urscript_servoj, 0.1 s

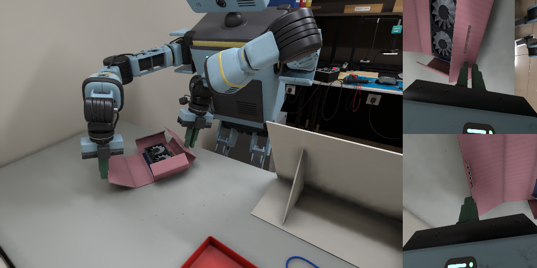R joints 108 22 -95 65 -100 80 -13, 645 -179 59, 15 -8 -99, -83 52 -17, 0. L joints 133 8 -119 118 78 -54 -10, 397 -25 77, 25 -16 -95, -80 51 -30, 10. Torso joints 442. Base. Camera 974 383 497, -75 -46 -48, -51 86 -4
servoj([1.8922, 0.3834, -1.6515, 1.1343, -1.7503, 1.3926, -0.2322]) # right
rq_move(255) # right
servoj([2.3247, 0.1451, -2.0740, 2.0519, 1.3639, -0.9374, -0.1691]) # left
rq_move(233) # left
set_torso([0.442])
set_base([0.000, 0.000, 0.0000])

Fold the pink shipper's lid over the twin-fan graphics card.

servoj([1.8859, 0.3805, -1.6523, 1.1357, -1.7431, 1.3937, -0.2357]) # right
servoj([2.3316, 0.1467, -2.0760, 2.0720, 1.2928, -0.9373, -0.1143]) # left
rq_move(220) # left
set_base([0.000, 0.000, -0.0003])
